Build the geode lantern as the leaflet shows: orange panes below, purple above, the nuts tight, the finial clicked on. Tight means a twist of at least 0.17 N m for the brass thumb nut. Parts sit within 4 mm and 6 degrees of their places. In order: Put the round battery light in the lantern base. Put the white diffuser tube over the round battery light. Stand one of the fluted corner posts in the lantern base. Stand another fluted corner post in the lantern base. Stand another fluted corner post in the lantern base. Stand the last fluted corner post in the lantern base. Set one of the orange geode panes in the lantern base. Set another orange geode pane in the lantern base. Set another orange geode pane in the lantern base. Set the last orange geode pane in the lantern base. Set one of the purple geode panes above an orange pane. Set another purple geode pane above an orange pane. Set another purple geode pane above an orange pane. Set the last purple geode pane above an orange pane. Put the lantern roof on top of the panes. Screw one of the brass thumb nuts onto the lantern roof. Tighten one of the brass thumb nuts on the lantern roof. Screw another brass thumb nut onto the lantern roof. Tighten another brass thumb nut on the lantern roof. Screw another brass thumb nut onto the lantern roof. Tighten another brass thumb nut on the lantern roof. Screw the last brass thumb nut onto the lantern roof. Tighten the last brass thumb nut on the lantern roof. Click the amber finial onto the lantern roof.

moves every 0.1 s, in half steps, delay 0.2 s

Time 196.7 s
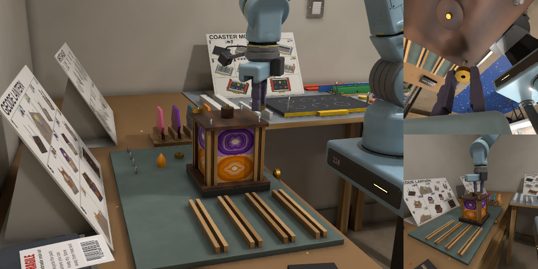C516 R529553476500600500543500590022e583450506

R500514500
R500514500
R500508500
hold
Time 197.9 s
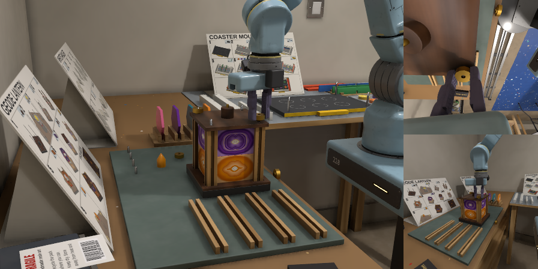C516 R531557474500600500595500532022e584450502

R498502490502608500500
R496502490502606500500
R494502490500608500500e506504470
R492502492500610500500
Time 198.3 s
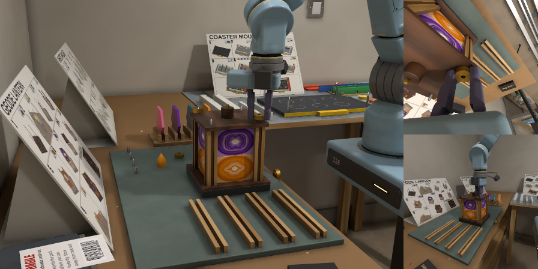C516 R531557472500600500589500454022e585451498

R490502494502610500500
R488502496500610500500
R488502498500612500500
R488502500502614500500
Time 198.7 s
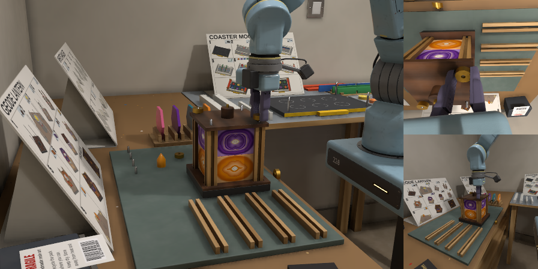C516 R529557470500600500526500403022e586452492

R488502504500612500500
R488502506500612500500
R490502508500612500500
R492502510500612500500
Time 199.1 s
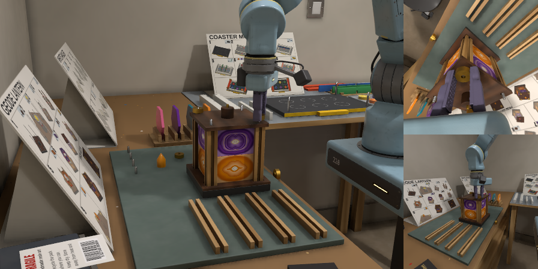C516 R527557471500600500445500417022e587453486

R494502510502614500500
R496502512502614500500e511512460
R498502512500612500500e511514460
R500502512500612500500
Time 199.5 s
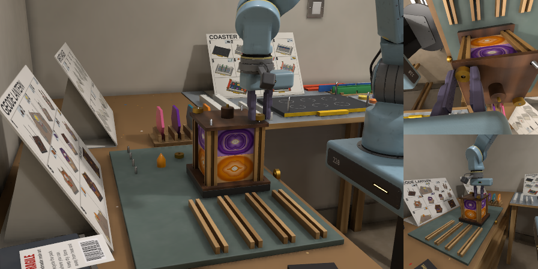C516 R526557472500600500401500486022e589455479

R504502512500612500500
R506502510500612500500
R508502508500612500500
R508502506500612500500
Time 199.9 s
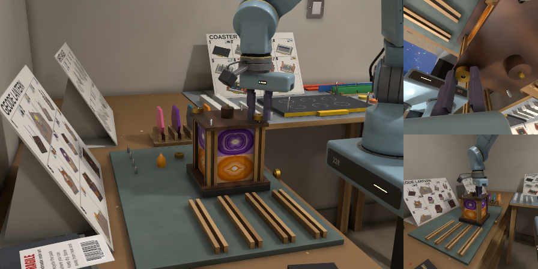C516 R526557475500600500424500565022e592458471

R510502506500612500500
R510502502500596500500
R508500502500574500500
R504500500500548500500
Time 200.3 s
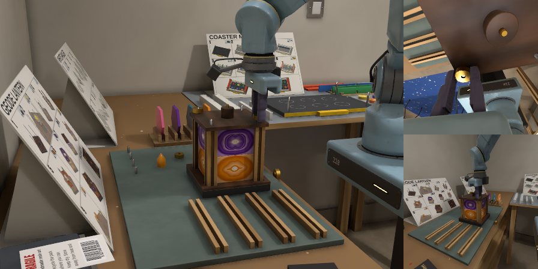C516 R528557476500600499494501600022e596464460

hold
R500500500500504500500
hold
R500500500500500500514
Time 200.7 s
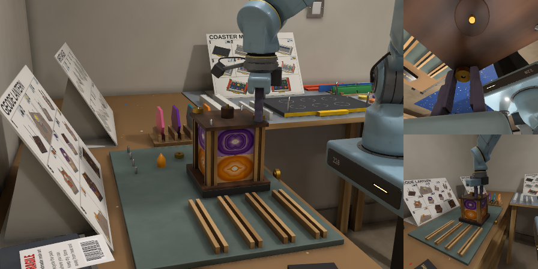C516 R529557476500600499515500599022e597466456

R500502500500500500508
hold
R500500500
hold
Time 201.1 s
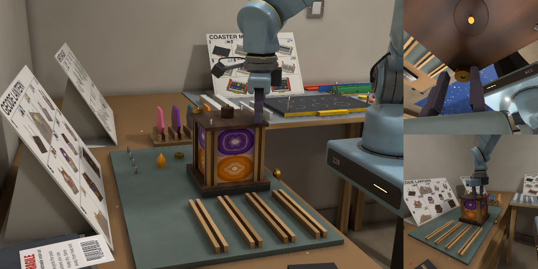C516 R529557476500600500515500599030e597466456

R498500502500480500500
R494500506500448500500
R490500504500418500500
R488500500500396500500
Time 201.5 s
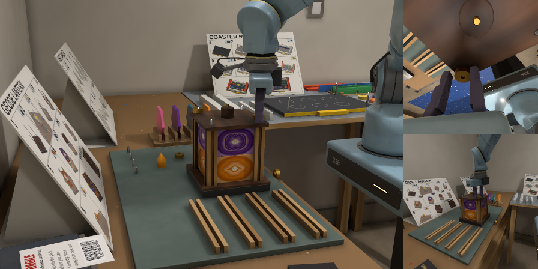C516 R528557476500600500496500600030e596464459

R488500494500386500500
R488500492500384500500
R490500488500384500500
R492498486500384498500
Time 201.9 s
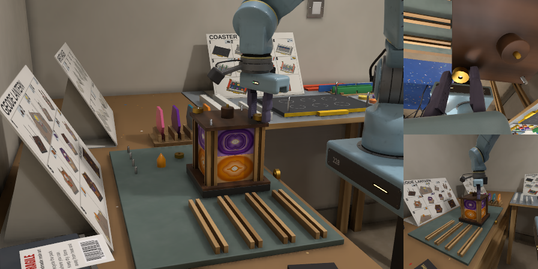C516 R526557475500600500424500565030e591458471

R496498486500384498500
R500500486500384500500
R504500486500386500500
R506500486500386500500
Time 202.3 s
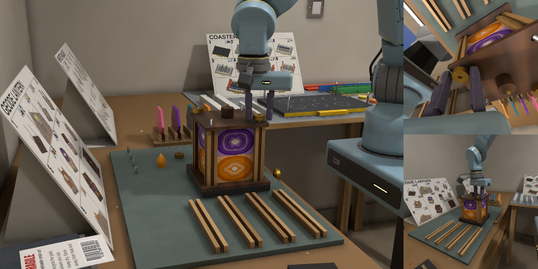C516 R525557472500600500402500481030e588455480

R508500488500384500500
R510500492500382498500
R514500494500384498500
R514500496500384500500
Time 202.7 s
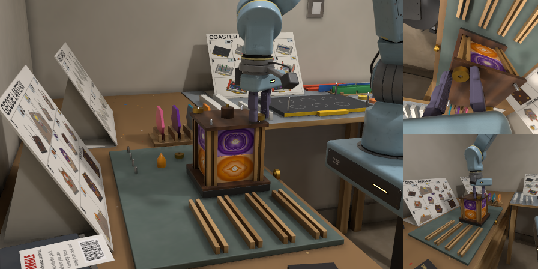C516 R526557470500600500452500412030e586453486

R516500498500384500500
R514500502500388500500
R512500506500390500500
R512500508500392500500
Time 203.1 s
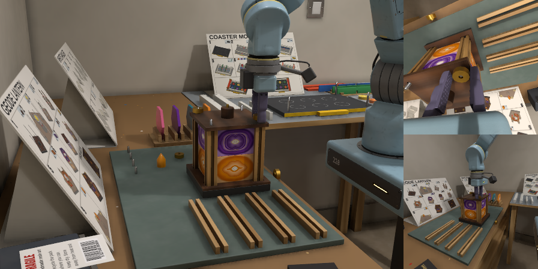C516 R529557470499600500537500407030e586452493

R510500508500394500500e500496518
R506500510500396500500e500496516
R504500512500396498500
R502500514500396498500
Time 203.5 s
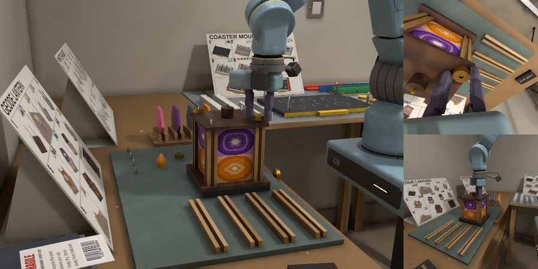C516 R531557472499600500593501463030e585451497

R502500514500398500500
R498500512498400500500
R494500512498398500500
R492500510500400500500
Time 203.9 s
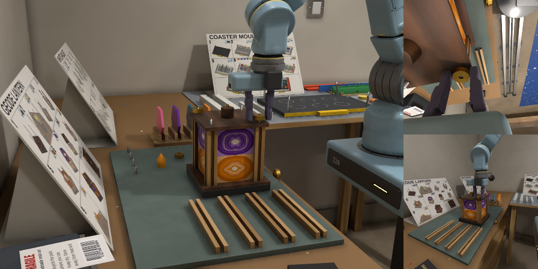C516 R532557474500600500592500540030e584450502

R492500508500398500500
R490500506500404500500
R490500502500422500500
R492500498500444500500
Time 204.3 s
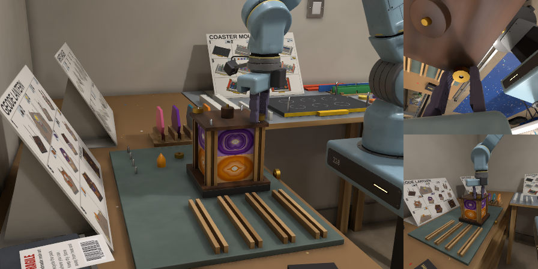C516 R530557476499600500539500592030e581451507

R496500498500472500500
hold
hold
R500500500500500500490
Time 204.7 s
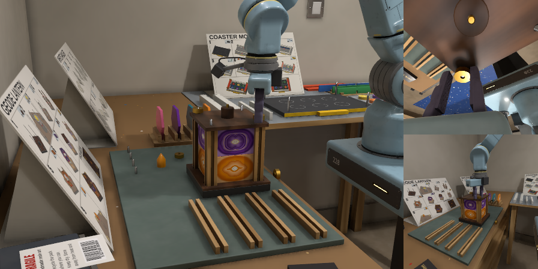C516 R529557476499600500514500599030e580451508

hold
hold
hold
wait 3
R500500500500500500494
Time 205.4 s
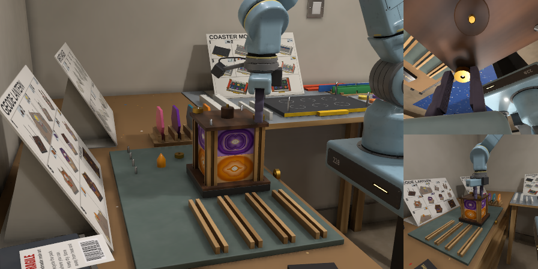C516 R529557476499600500514500599022e580451508

hold
hold
hold
R502500500500524500500
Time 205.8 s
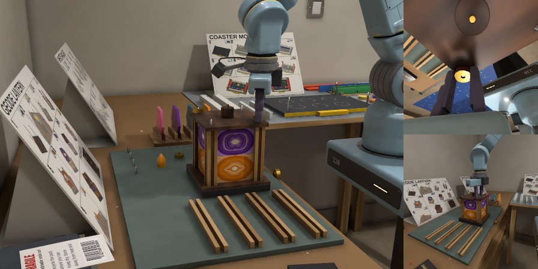C516 R529557476499600500514500599022e580451508

R504500500500554500500
R506500496500580500500
R508500494500596500500
R506500492500604500500
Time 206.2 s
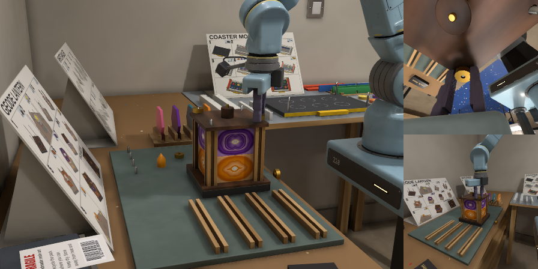C516 R530557476499600500549500587022e581451506

R506500492500606500500e514498474
R504500490500606500500
R502500490500606500500
R500500490500606500500
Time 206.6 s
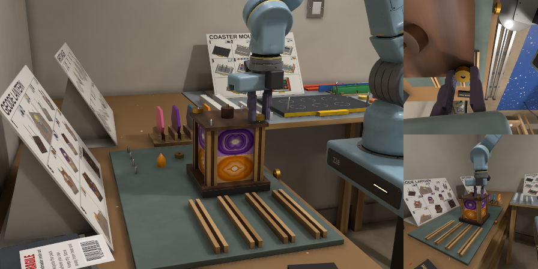C516 R531557474500600500597500526022e584450501

R496500490500606500500
R494500490500606500500
R492500492500608500500
R490500492500610500500
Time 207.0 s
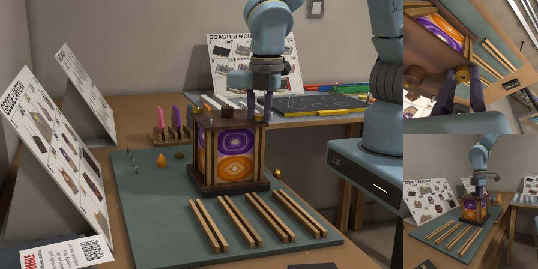C516 R531557472500600500585500448022e585451496

R490500494502610500500
R488500496502612500500
R488500500500612500500
R488500502500616500500
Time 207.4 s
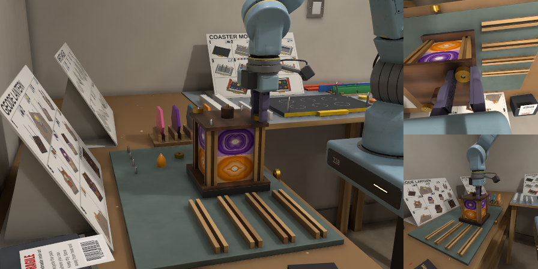C516 R529557470500600500518500402022e586452491

R488500504502616500500
R488500506502616500500e507510464
R490500508500616500500
R492500510502616500500
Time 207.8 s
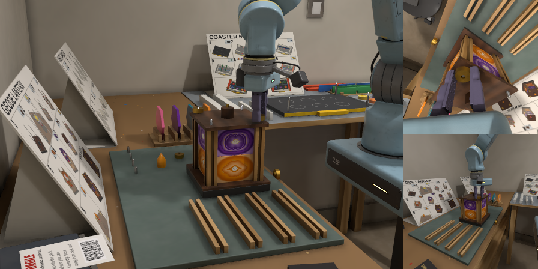C516 R527557471500600500435500424022e587453485

R494500512502616500500
R498500512500614500500
R500500512500616500500
R502500512502616500500
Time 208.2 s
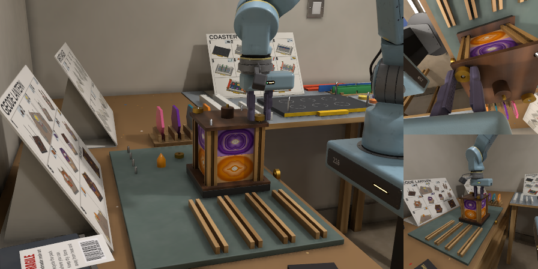C516 R526557473500600500400500502022e589455478

R506500512502616500500
R508500510500616500500
R508500508500618500500
R510500506502616500500e521532434
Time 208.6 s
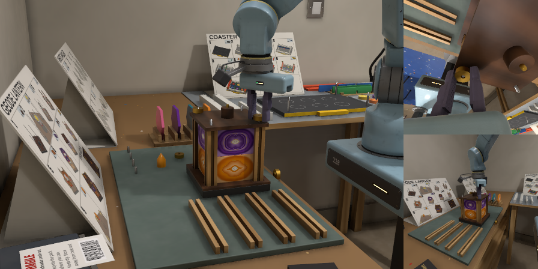C516 R527557475500600499439501579022e592459469

R508500504502598500500
R506500502502574500500
R504500500502542502500
R502500500502518502500
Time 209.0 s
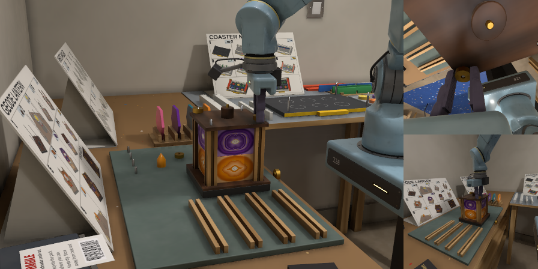C516 R529557476501600499507501600022e596465457

hold
hold
R500500502500498500515
R500500502500498500507
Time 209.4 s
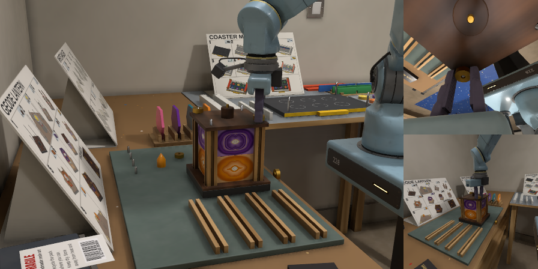C516 R529557476500600500516500599022e597466456

hold
hold
R498500500500490500500
R496500504500460500500
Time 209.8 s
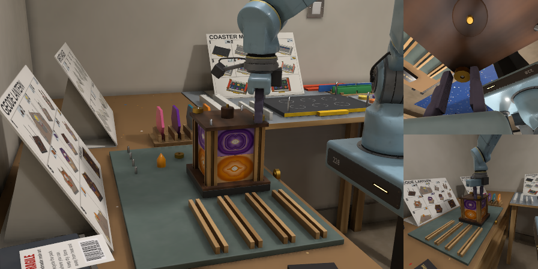C516 R529557476500600500515500599029e597466456

R492500506500430498500
R488500502500404500500
R486500496500390500500
R488498492500384500500
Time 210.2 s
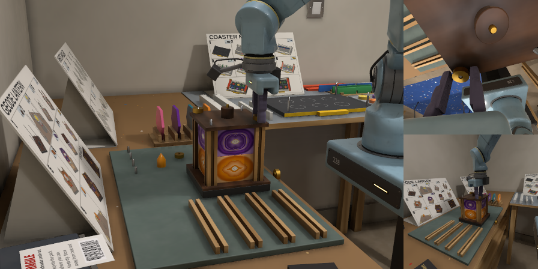C516 R527558477500600500467500594029e594461464

R490500490500384500500
R492500488500384500500
R494498486500386500500
R498500484500384498500
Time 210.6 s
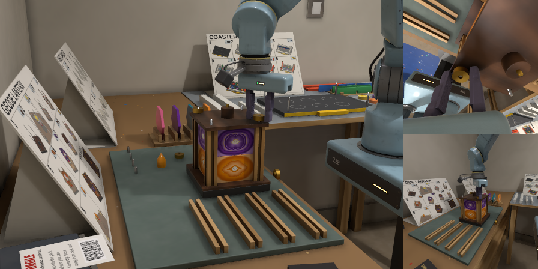C516 R525557474500600500406500534029e589457475

R502500486500382498500
R504500486498384500500
R508500488498386500500
R510500490500384500500
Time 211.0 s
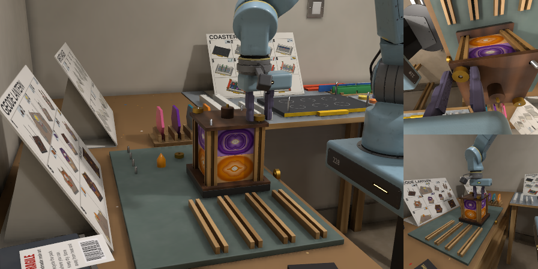C516 R525557471500600500414500448029e587454483

R512500492500384500500
R514500494500384500500
R514500498500386500500
R514500500500386500500
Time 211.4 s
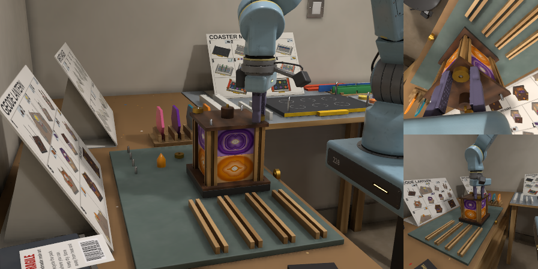C516 R528557470500600500486500401029e586452489

R514498504500390500500
R512500506500390500500
R510500508500390500500
R508500512500392500500e502496518
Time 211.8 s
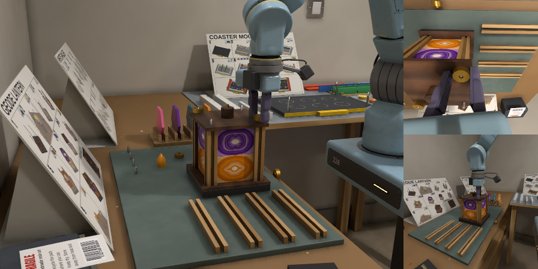C516 R531557470500600500566500425029e585451495

R506500514500396500500
R504500512500396500500
R500500512500398500500
R498500512500400500500
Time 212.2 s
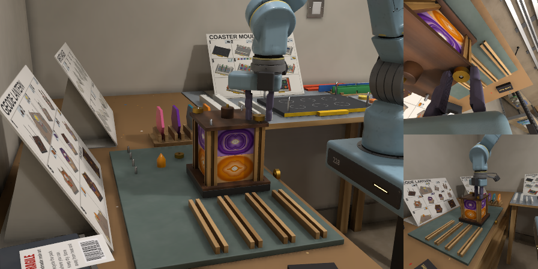C516 R532557473499600500600501497029e585450500

R496500512500400500500
R494500512500400500500
R492500510500398498500
R490500508500402498500
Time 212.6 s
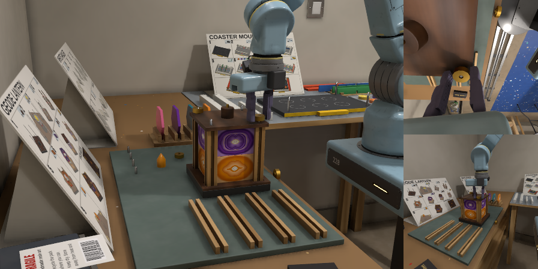C516 R531557476499600500574500567029e583450504

R490500502498416500500
R492500498498436500500
R494500498500462500500
hold
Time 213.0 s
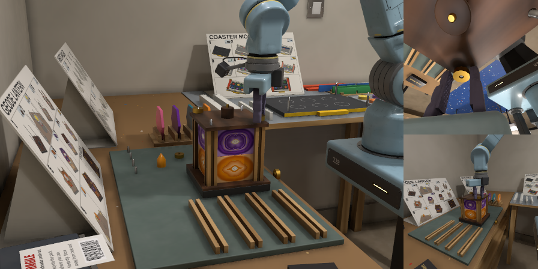C516 R529557476499600500520500598029e580451508

hold
R500500500500502500490
hold
hold
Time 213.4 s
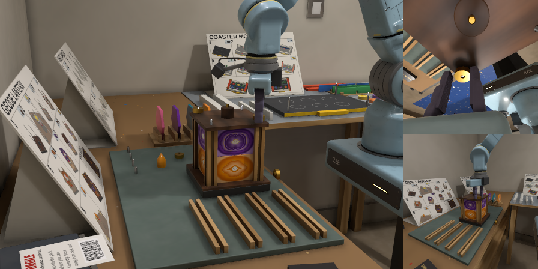C516 R529557476499600500514500599026e580451508

R500500500500500500494
hold
hold
R500500500500504500500
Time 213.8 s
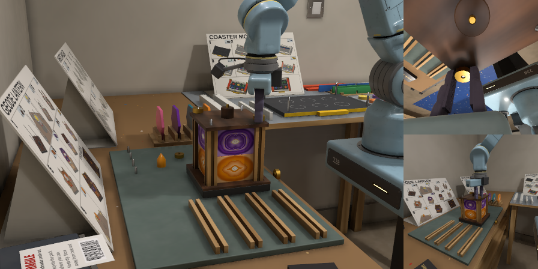C516 R529557476499600500514500599022e580451508

R504500500500530500500
R506500498500560500500
R508500496500584500500
R508500494500598500500
R506500492500602500500
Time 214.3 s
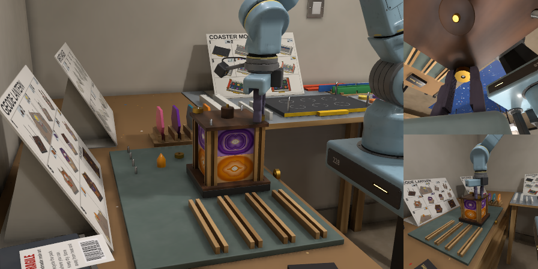C516 R529557476499600500544500590022e581451506

R506500490500606500500
R504500490500606500500
R502500488500606500500e510500472
R498500488500606500500
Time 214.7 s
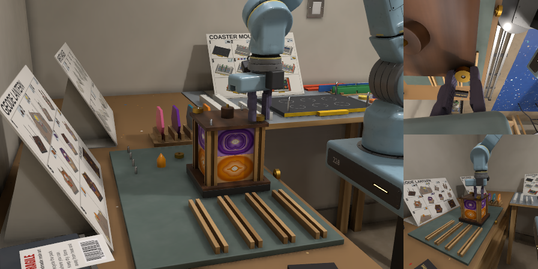C516 R531557474500600500595500532022e583450502

R496500488500606500500
R494500490500606500500
R492500490500608500500
R490500492500610500500
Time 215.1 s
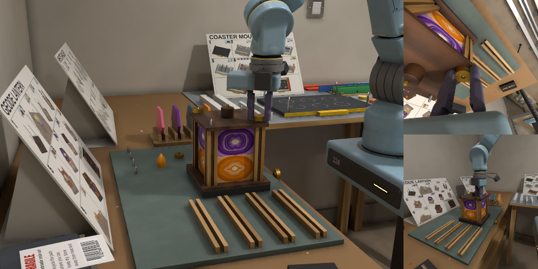C516 R531557472500600500588500453022e585451496

R488500494500610500500
R488500496500610500500
R488500498500612500500
R486500502500614500500
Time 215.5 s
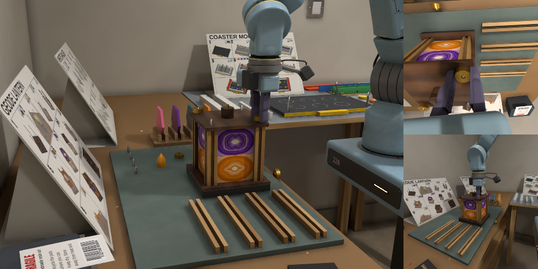C516 R529557470499600499523500403022e586452491

R488500504500616500500
R488500506500616500500
R490500508500616500500e507510464
R492500510500616500500
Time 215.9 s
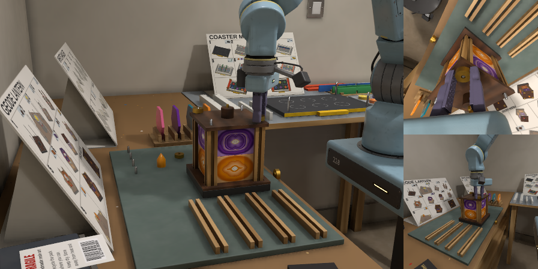C516 R527557471499600500440499420022e587453485

R496500512500616500500
R498500512500616500500
R500500512500618498500
R504500512500616498500
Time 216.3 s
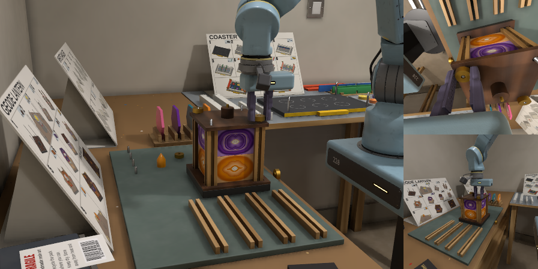C516 R526557473499600500400499495022e589455478

R506500510500616500500
R508500510502616500500
R510500508502616500500
R510500506500614500500
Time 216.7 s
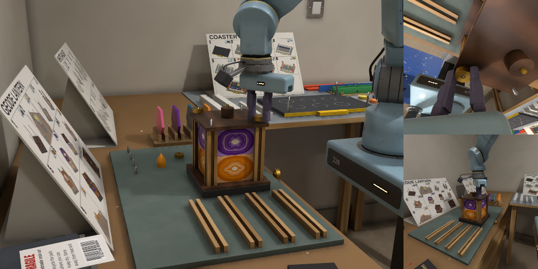C516 R526558475500600499434501575022e592459468

R510500502500594500500
R506500500502568500500
R504500500502536500500
R502500500500512500500
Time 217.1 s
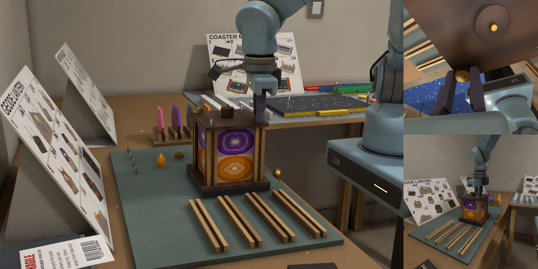C516 R528558476500600499504501600022e596465458

hold
hold
R500500500500500500515
R500500500500500500507
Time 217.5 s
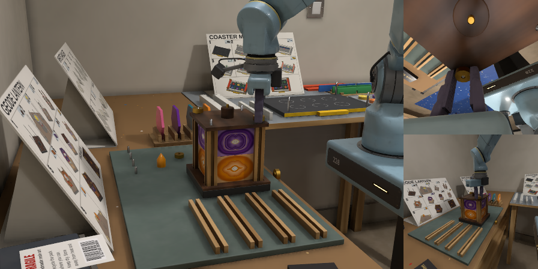C516 R529558476500600499515501599022e596465457

hold
hold
hold
R500500500
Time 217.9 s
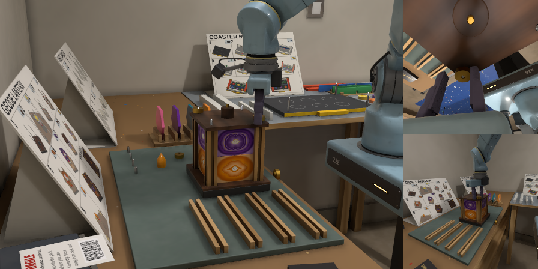C516 R529558476500600499515501599037e596466457

hold
hold
R498500502500484500500
R496500504500454500500
